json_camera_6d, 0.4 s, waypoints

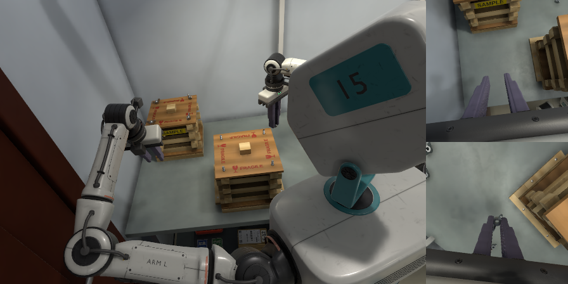R 250 -78 1077, 14 74 66, -76 50 -41, 15. L -191 50 863, 12 43 89, 99 -13 -7, 31. Base. Camera 846, -14 -74 -66
{"right": {"position": [0.250, -0.078, 1.077], "rotation": [0.634, 0.442, -0.635, -0.761, 0.505, -0.408], "gripper": 0.015}, "left": {"position": [-0.191, 0.050, 0.863], "rotation": [-0.083, -0.894, 0.440, 0.989, -0.128, -0.074], "gripper": 0.031}, "base": [0.000, 0.000, 0.000]}

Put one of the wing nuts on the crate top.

{"right": {"position": [0.230, -0.139, 1.004], "rotation": [0.765, 0.341, -0.547, -0.629, 0.577, -0.520], "gripper": 0.000}, "left": {"position": [-0.191, 0.050, 0.863], "rotation": [-0.083, -0.894, 0.440, 0.989, -0.128, -0.074], "gripper": 0.031}, "base": [0.000, 0.000, 0.000]}
